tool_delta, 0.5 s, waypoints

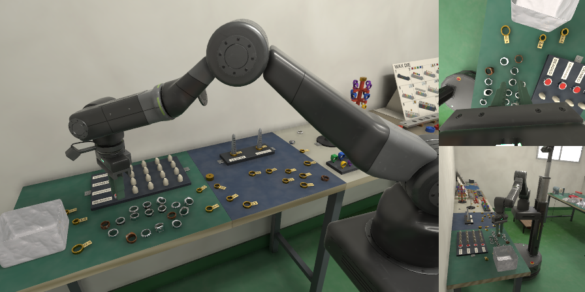R -296 444 590, -6 100 -5, -68 0 73, 24. Base. Camera 1358, -2 47 88, 100 3 0

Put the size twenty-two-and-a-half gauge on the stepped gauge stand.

R599494576500501499500 B500500500
